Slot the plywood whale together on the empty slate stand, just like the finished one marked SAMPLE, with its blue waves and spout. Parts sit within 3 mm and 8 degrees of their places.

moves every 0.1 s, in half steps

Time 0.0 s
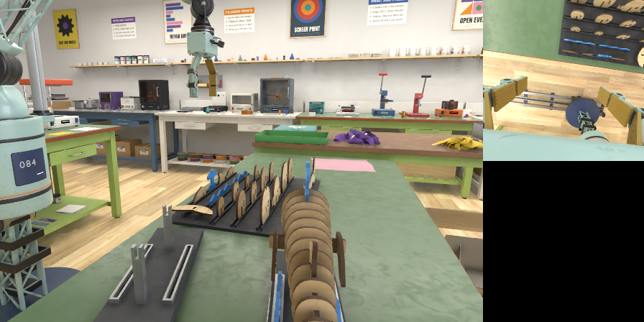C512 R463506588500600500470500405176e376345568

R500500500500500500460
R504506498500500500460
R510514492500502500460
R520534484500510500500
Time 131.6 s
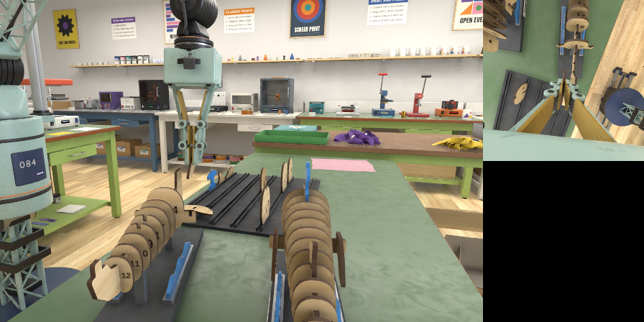C512 R471536440497600491401498512005e396373491

R508480372514488496500
R508488374512488496500
R510510378508492496500
R508534390504496496500
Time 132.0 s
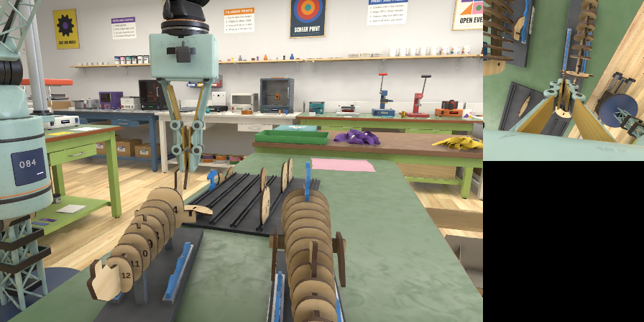C512 R473535414499600501400499505005e394383472

R506558420
R502566454
R502560480
R502546494
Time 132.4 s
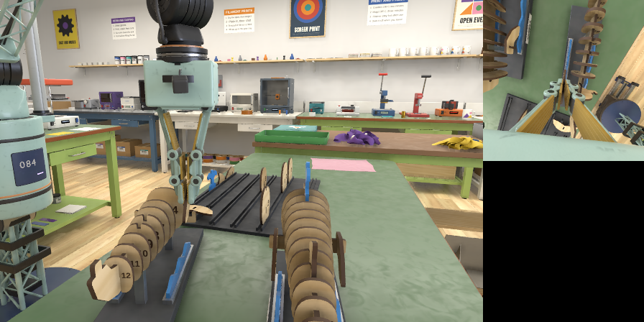C512 R473547405499600501400499504005e396395463

R500530502
R500520502
R500510502
hold
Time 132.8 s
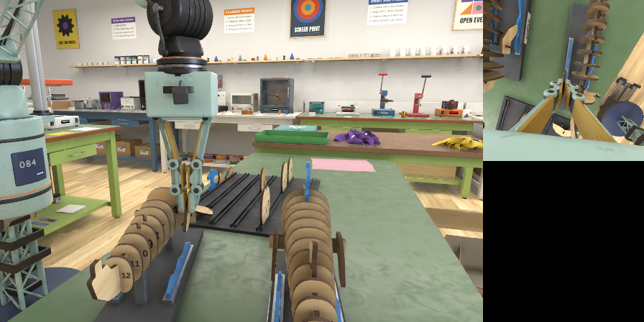C512 R474551405500600500400500504005e397397462

hold
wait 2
R500502502500500498500
R498506502500500496500
R498510500
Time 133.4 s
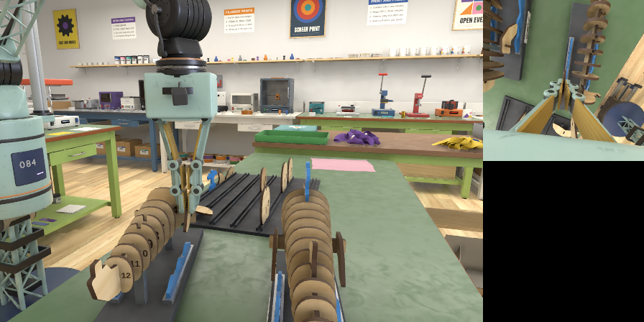C512 R473552405501600500400501504005e397397462

R500510500
R500512500
R500512500
R500512500
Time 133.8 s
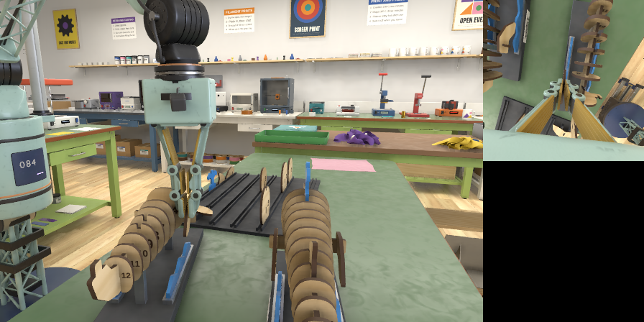C512 R473554405502600500400502504005e397398462

R500512500
R500510500
R500512500
R500512500
